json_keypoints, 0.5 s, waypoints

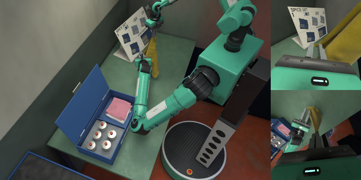R 526 16 1269, -4 1 -100, -15 -99 0, 2. L 602 46 1069, 69 -67 -28, -70 -72 1, 16. Base. Camera -140 946 2135, 41 -46 -78, -75 -66 -1
{"right": {"points": [530.9, 15.3, 1388.4, 528.0, 26.9, 1268.5, 524.8, 5.4, 1268.5]}, "left": {"points": [520.0, 127.0, 1102.2, 589.8, 33.5, 1068.8, 615.0, 59.4, 1068.5]}, "base": [0.0, 0.0, 0.000]}

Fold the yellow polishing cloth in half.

{"right": {"points": [531.1, 15.4, 1388.6, 528.0, 26.0, 1268.7, 525.2, 6.2, 1268.7]}, "left": {"points": [520.1, 126.6, 1102.2, 589.9, 33.1, 1068.8, 615.1, 59.0, 1068.5]}}
